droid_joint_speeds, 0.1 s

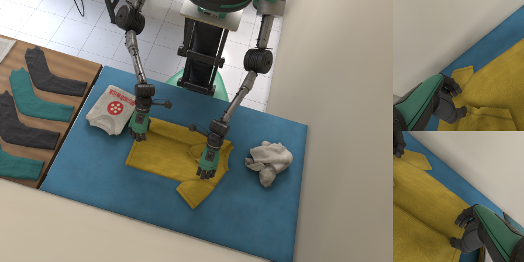R joints 49 21 -52 69 24 -59 40, 629 -118 39, 0 2 -100, 100 1 0, 31, tips 15 24 125, 21 70 126, 4 69 125, -13 70 122, -28 72 109. L joints 51 11 -36 46 15 -43 25, 706 167 34, 14 0 -99, -99 -1 -14, 32, tips 15 -23 124, 21 -70 125, 4 -71 125, -12 -71 121, -28 -73 109. Torso joints 317. Base. Camera 931 114 1031, -36 -2 -93, -28 96 9

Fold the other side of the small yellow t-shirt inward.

[0.03, 0.00, 0.02, 0.02, -0.05, 0.04, 0.02, 0.68, 0.000, 0.000, 0.000, 0.000, 0.000, 0.000, 0.000, 0.000, 0.000, 0.000, 0.000, 0.000, 0.000, 0.000, 0.000, 0.01, 0.01, 0.02, 0.01, -0.03, 0.12, 0.03, 0.66, 0.000, 0.000, 0.000, 0.000, 0.000, 0.000, 0.000, 0.000, 0.000, 0.000, 0.000, 0.000, 0.000, 0.000, 0.000, 0.000, 0.000, 0.000, 0.00]
